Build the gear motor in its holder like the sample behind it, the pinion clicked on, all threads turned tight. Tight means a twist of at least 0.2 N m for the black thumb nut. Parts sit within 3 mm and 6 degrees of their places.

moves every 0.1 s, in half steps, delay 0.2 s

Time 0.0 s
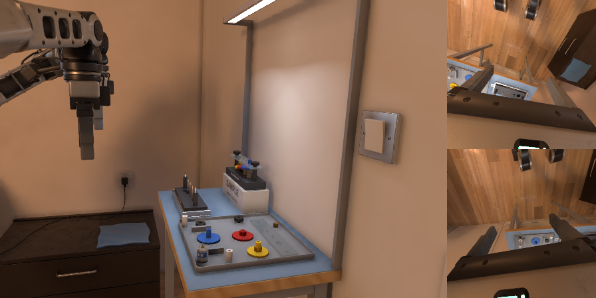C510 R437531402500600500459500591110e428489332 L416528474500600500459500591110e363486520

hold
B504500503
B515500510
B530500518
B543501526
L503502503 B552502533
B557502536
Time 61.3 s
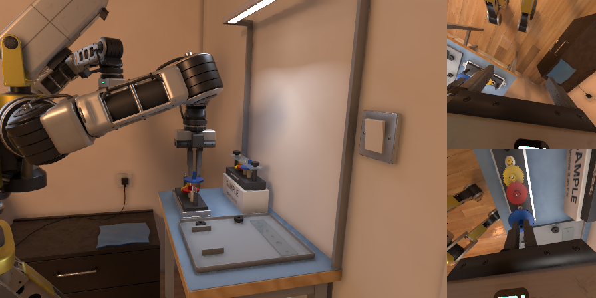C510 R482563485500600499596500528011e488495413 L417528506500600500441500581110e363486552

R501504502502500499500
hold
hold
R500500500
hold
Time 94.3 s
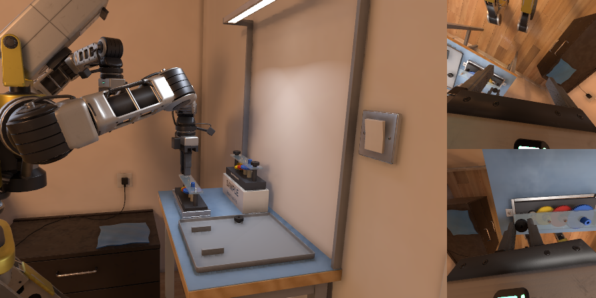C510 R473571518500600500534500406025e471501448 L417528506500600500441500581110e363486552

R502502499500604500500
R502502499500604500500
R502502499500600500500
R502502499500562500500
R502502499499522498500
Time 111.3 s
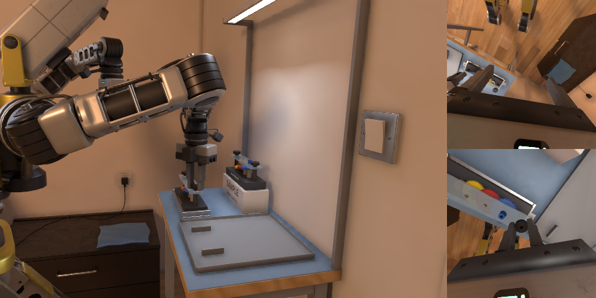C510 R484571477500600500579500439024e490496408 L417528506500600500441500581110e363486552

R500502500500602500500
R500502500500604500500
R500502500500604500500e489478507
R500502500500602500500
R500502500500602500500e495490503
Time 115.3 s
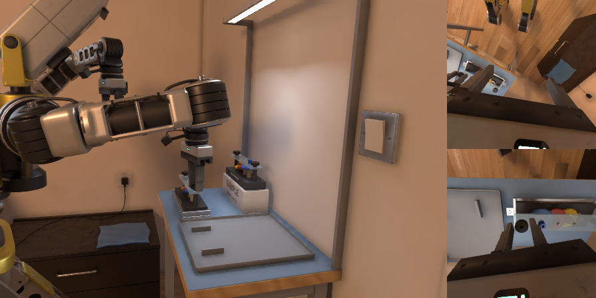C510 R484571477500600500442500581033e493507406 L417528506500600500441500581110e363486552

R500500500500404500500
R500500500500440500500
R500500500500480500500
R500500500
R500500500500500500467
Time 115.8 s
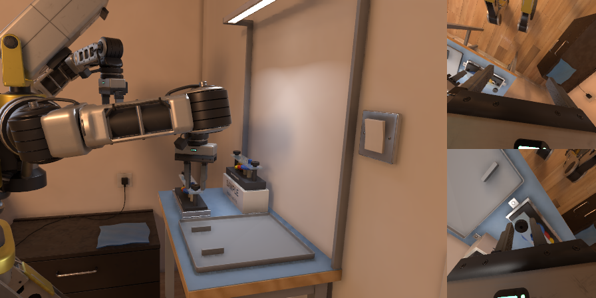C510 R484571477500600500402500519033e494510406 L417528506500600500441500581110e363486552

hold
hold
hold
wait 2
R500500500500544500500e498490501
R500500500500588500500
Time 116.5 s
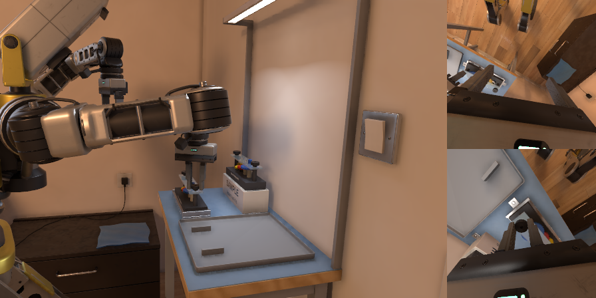C510 R484571477500600500402500519025e494510406 L417528506500600500441500581110e363486552

R500500500500602500500
R500500500500602500500
R500500500500604500500e497486503
R500500500500604500500
R500500500500604500500
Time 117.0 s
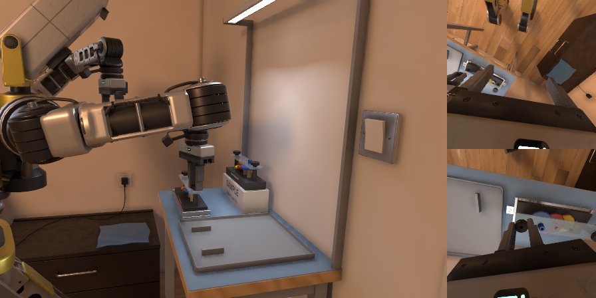C510 R484571477500600500446500584025e493508406 L417528506500600500441500581110e363486552

R500500500500604500500
R500500500500604500500e497488503
R500500500500604500500
R500500500500604500500
R500500500500602500500
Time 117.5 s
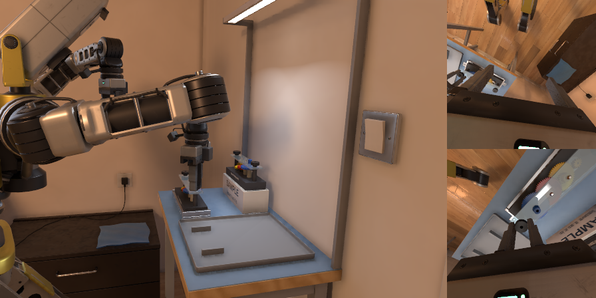C510 R484571477500600500541500591025e492505407 L417528506500600500441500581110e363486552

R500500500500602500500e496484501
R500500500500604500500
R500500500500604500500
R500500500500604500500
R500500500500604500500e494484502
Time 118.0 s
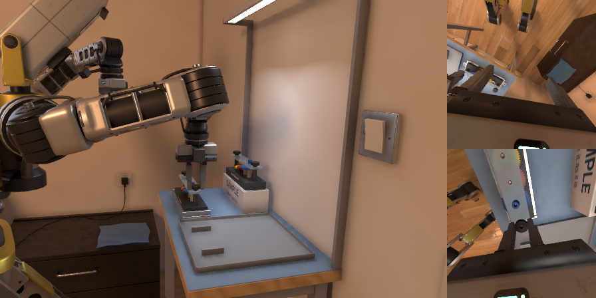C510 R484571477500600500599500516025e492501407 L417528506500600500441500581110e363486552

R500500500500604500500
R500500500500602500500
R500500500500602500500
R500502500500604500500e493480504
R500502500500604500500
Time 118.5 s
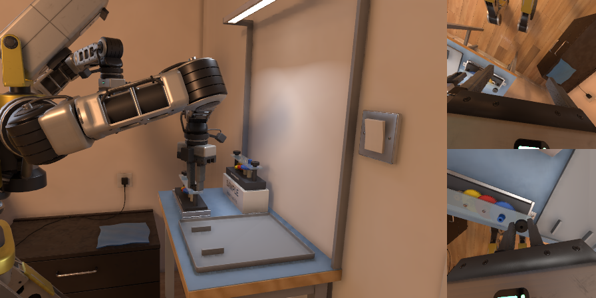C510 R484571477500600500568500427025e490498408 L417528506500600500441500581110e363486552

R500502500500604500500
R500502500500604500500
R500502500500604500500
R500502500500602500500e487478507
R500502500500602500500
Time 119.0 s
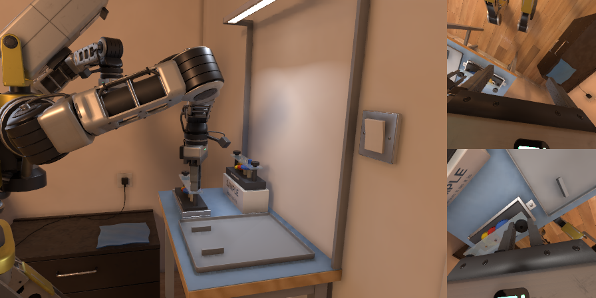C510 R484571477500600500476500403025e488493409 L417528506500600500441500581110e363486552

R500502500500596500510
R500502500500560500508
R500500500500514500500
R500498500500460500500
R500498500500416500500
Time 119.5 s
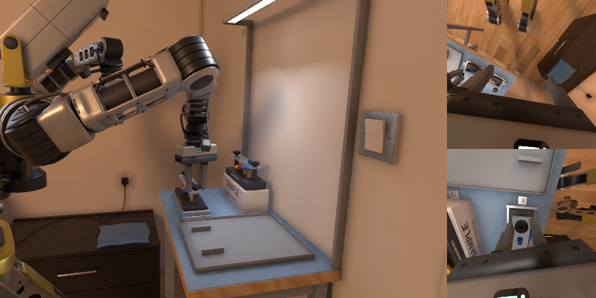C510 R484572477500600500416500445033e486489411 L417528506500600500441500581110e363486552

R500500500500398500500
R500500500500396500500
R500500500500396500500
R500500500500396500500e507512496
R500500500500398500500
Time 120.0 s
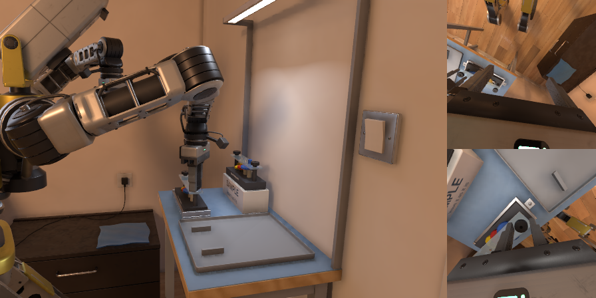C510 R484571477500600500483500402033e488493409 L417528506500600500441500581110e363486552

R500500500500396500500
R500502500500396500500
R502500501502396499500
R500500500500396500500e503510497
R500500500500396500500
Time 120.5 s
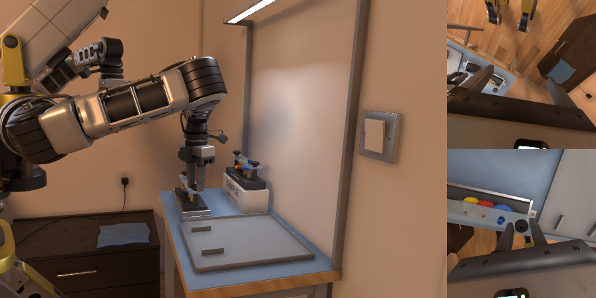C510 R484571477500600500573500431033e490498408 L417528506500600500441500581110e363486552

R500500500500396500500
R500500500500398500500
R500500500500398500500
R500500500500396500500e502508499
R500500500500396500500
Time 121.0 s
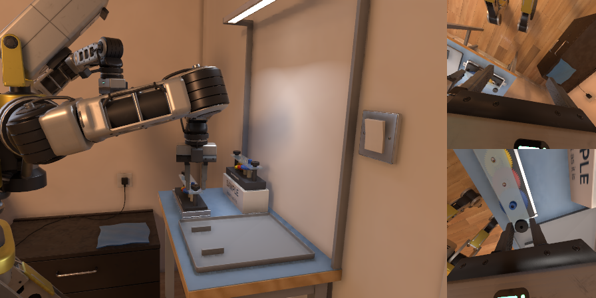C510 R484571477500600500597500523033e492502407 L417528506500600500441500581110e363486552

R500500500500396500500
R500500500500396500500
R500500500500396500500
R500500500500396500500e502506499
R500502500500396500500
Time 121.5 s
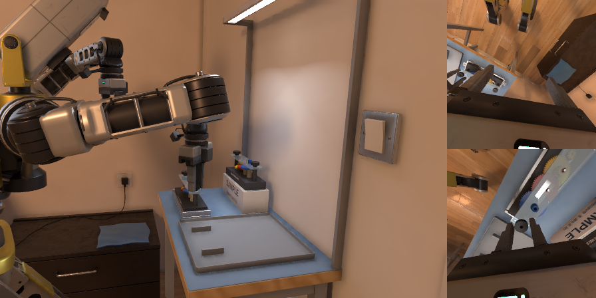C510 R484571477500600500534500594033e492505406 L417528506500600500441500581110e363486552

R500500500500396500500
R500500500500396500500
R500500500500398500500e501504502
R500500500500398500500
R500500500500396500500
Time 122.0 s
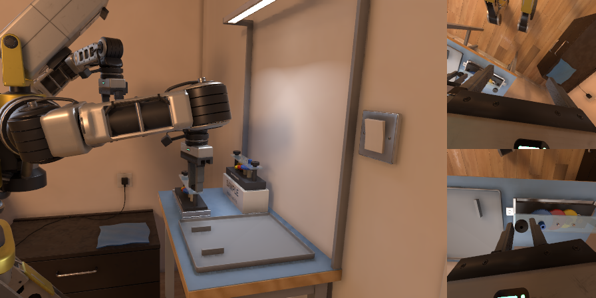C510 R484571477500600501440499580033e493508406 L417528506500600500441500581110e363486552

R500500500500402500500
R500500500499440498500
R500500500499480498500
hold
R500500500500500500467
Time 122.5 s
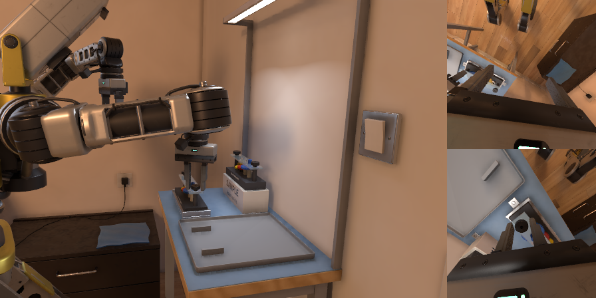C510 R484571477500600500401500517033e494510406 L417528506500600500441500581110e363486552

hold
hold
hold
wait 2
R500500500500544500500
R500500500500588500500e498490501
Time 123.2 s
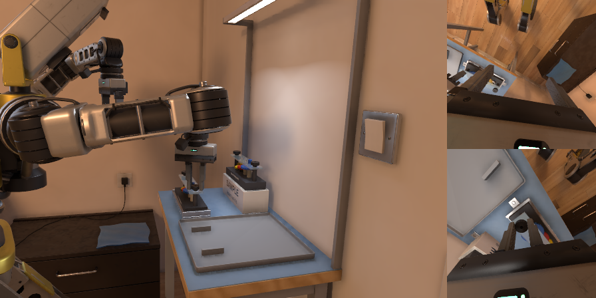C510 R484571477500600500401500517025e494510406 L417528506500600500441500581110e363486552

R500500500500604500500
R500500500500604500500
R500500500500604500500e498488499
R500500500500604500500
R500500500500604500500
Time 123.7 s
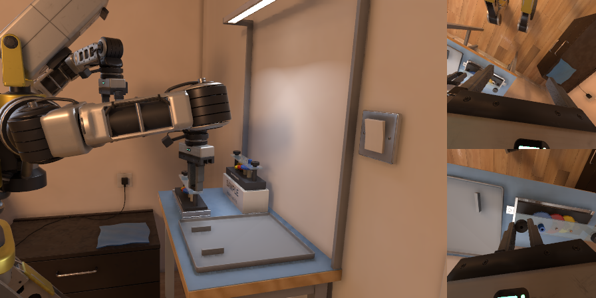C510 R484571477500600500445500584025e493508406 L417528506500600500441500581110e363486552

R500500500500604500500
R500500500500604500500e497486503
R500500500500604500500
R500500500500604500500
R500500500500604500500
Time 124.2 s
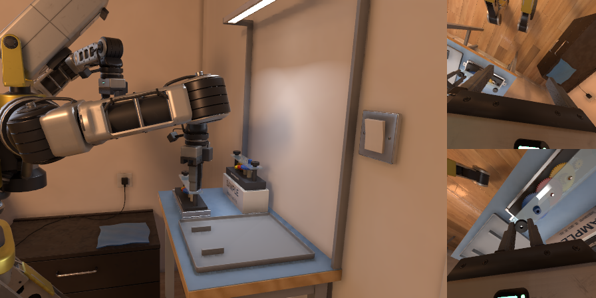C510 R484572477500600500540500592025e492505407 L417528506500600500441500581110e363486552

R500500500500604500500e496486501
R500500500500604500500
R500502500500604500500
R500502500500602500500
R500502500500602500500e494484502
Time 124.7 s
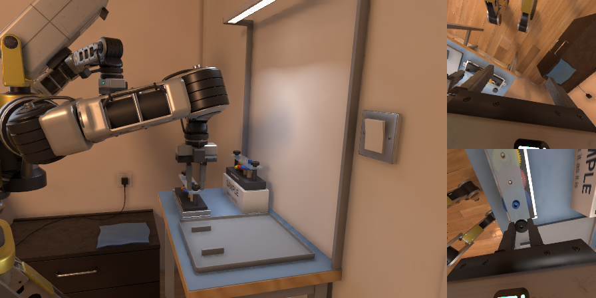C510 R484572477500600500599500517025e492502407 L417528506500600500441500581110e363486552

R500502500500604500500
R500502500500604500500
R500502500500604500500
R500502500500604500500
R500502500500604500500e492480508
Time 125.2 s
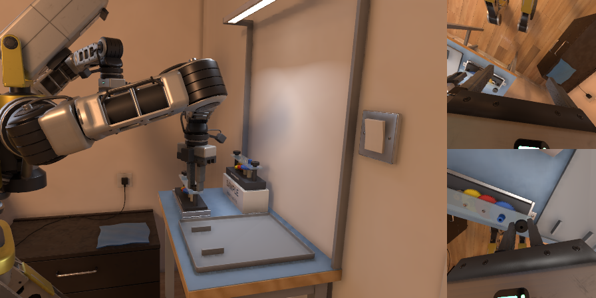C510 R484572477500600500569500427025e490499408 L417528506500600500441500581110e363486552

R500502500500604500500
R500502500500604500500
R500502500500604500500
R500502500500604500500
R500502500500604500500e488478509
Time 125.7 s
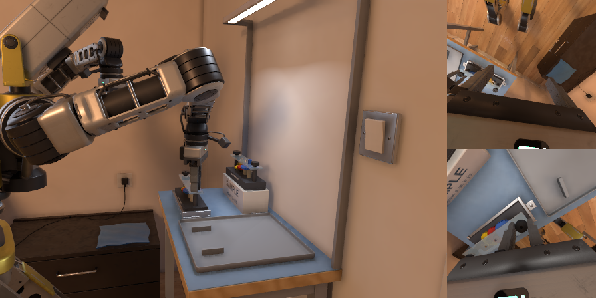C510 R484572477500600500477500403025e489494409 L417528506500600500441500581110e363486552

R500502500500596500500
R500502500500560500500
hold
hold
R500502500500500500500
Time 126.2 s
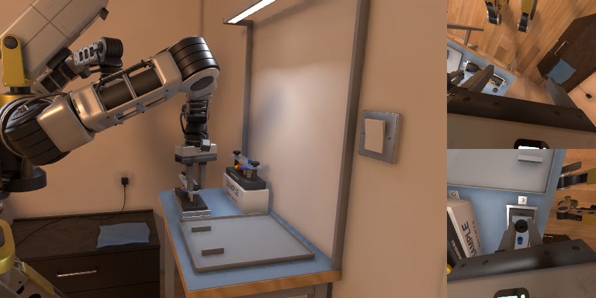C510 R484572477500600500416500446025e486489410 L417528506500600500441500581110e363486552

hold
hold
R500502500500498500510
R500502500500498500508
hold
hold
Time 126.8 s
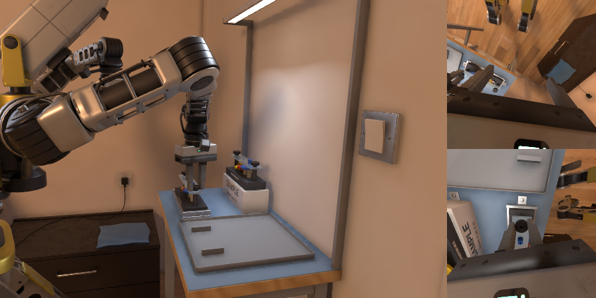C510 R484572477500600500416500446025e486489410 L417528506500600500441500581110e363486552

R500498500500492500500
R500498500500456500500
R500500500500418500500
R500502500500400500500
R502500499500396500500
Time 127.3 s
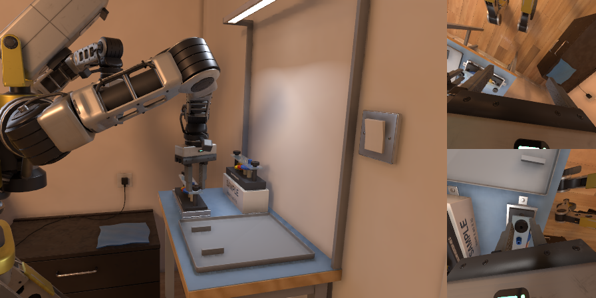C510 R484572477500600500425500434033e487490410 L417528506500600500441500581110e363486552

R500500500500396500500
R500500500500396500500e506512498
R500500500500396500500
R500500500500396500500
R500500500500396500500
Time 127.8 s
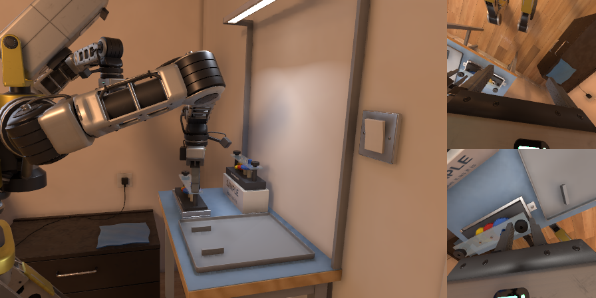C510 R484572477500600500512500401033e489495408 L417528506500600500441500581110e363486552

R501500502500396500500
R500500500500398500500
R500500500500398500500e503510497
R500500500500396500500
R500500500500396500500
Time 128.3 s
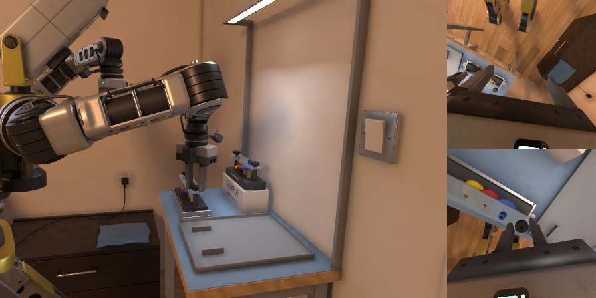C510 R484572477500600500589500455033e491500408 L417528506500600500441500581110e363486552

R500500500500396500500
R500500500500396500500e503508495
R500500500500396500500
R500500500500396500500
R500502500500396500500
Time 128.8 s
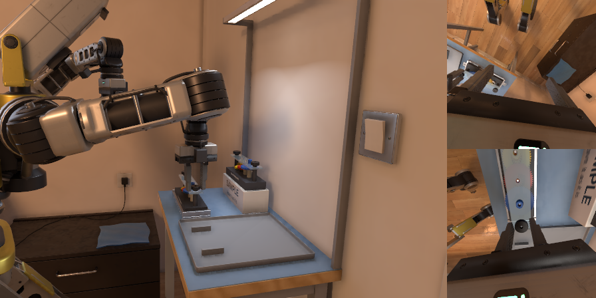C510 R484572477500600500586500550033e492503407 L417528506500600500441500581110e363486552

R500500500501396502500e501506498
R500500500500396500500
R500500500500396500500
R500500500500396500500
R500500500500398500500
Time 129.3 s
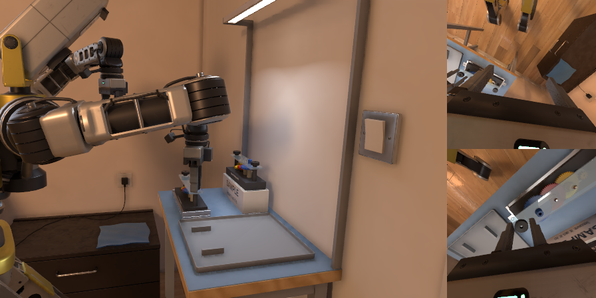C510 R484572477500600500505500600033e493506406 L417528506500600500441500581110e363486552

R500500500500396500500e501504502
R500500500500396500500
R500500500500396500500
R500500500500404500500
R500500500500440500500
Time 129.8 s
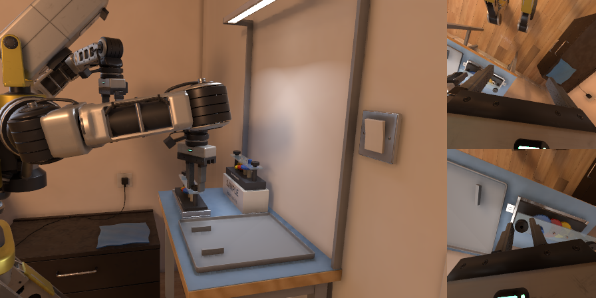C510 R484572477500600500419500559033e493508406 L417528506500600500441500581110e363486552

hold
hold
R500500500500500500467
hold
hold
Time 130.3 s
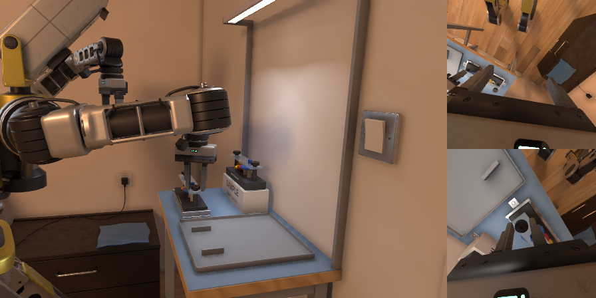C510 R484572477500600500401500517033e494510406 L417528506500600500441500581110e363486552

hold
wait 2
R500500500500544500500e499492502
R500500500500588500500
R500500500500602500500
R500500500500604500500
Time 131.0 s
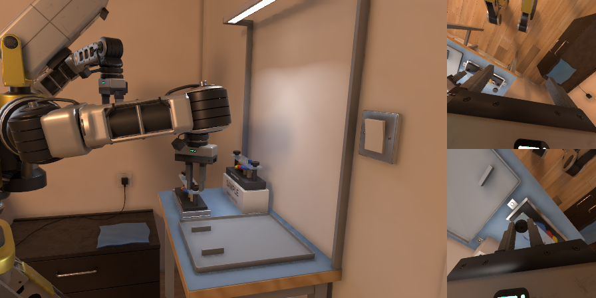C510 R484572477500600500408500539025e494509406 L417528506500600500441500581110e363486552

R500500500500604500500e497486503
R500500500500604500500
R500500500500604500500
R500500500500604500500
R500500500498604501500e497488503
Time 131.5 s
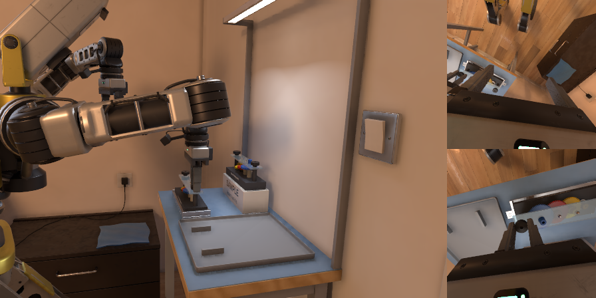C510 R484572477500600500481500598025e493507406 L417528506500600500441500581110e363486552

R500500500498604501500
R500500500500604500500
R500500500500604500500
R500500500500604500500e497486503
R500502500500604500500
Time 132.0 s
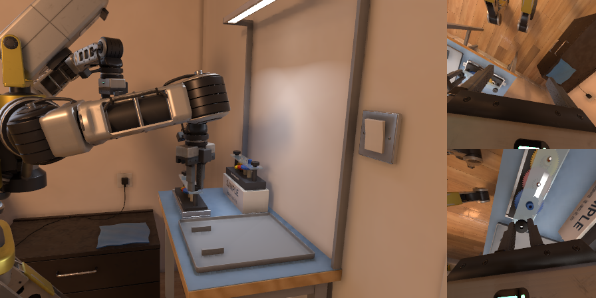C510 R484572477500600500572500570025e492505407 L417528506500600500441500581110e363486552

R500502500500604500500
R500502500500604500500e495486503
R500502500500604500500
R500502500500604500500
R500502500500604500500
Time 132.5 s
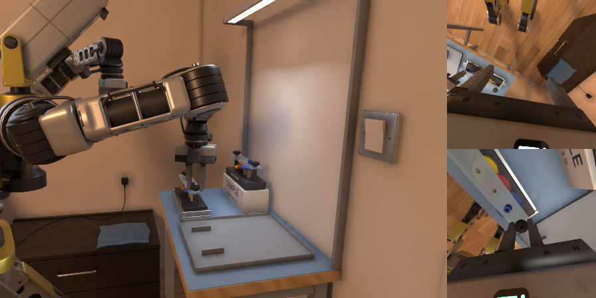C510 R484572477500600500598500478025e491501407 L417528506500600500441500581110e363486552

R500502500500604500500e495484503
R500502500500604500500
R500502500500604500500
R500502500500604500500
R500502500500604500500e491480506
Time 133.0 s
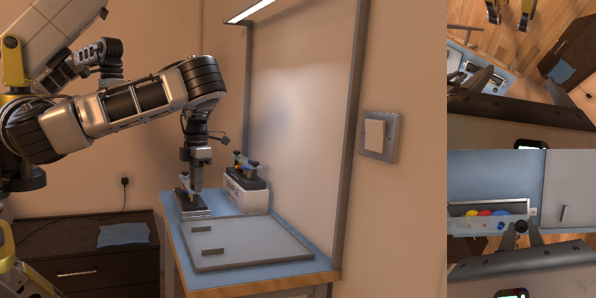C510 R484572477500600500535500406025e490497408 L417528506500600500441500581110e363486552

R500502500500606500500
R500502500500606500500
R500500500500606500500
R502500499500598500500
R500500500500562500500
